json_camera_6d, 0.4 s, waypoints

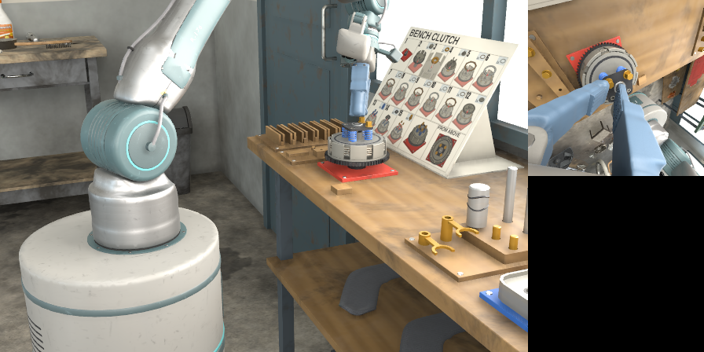R 201 -139 1421, -10 99 -11, -25 -13 -96, 13. Base. Camera 437, -3 -95 -31
{"arm": {"position": [0.201, -0.139, 1.421], "rotation": [0.963, 0.064, -0.262, -0.252, -0.133, -0.958], "gripper": 0.013}, "base": [0.000, 0.000, 0.000]}

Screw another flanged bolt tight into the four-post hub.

{"arm": {"position": [0.202, -0.135, 1.421], "rotation": [0.996, 0.004, -0.085, -0.084, -0.122, -0.989], "gripper": 0.013}, "base": [0.000, 0.000, 0.000]}
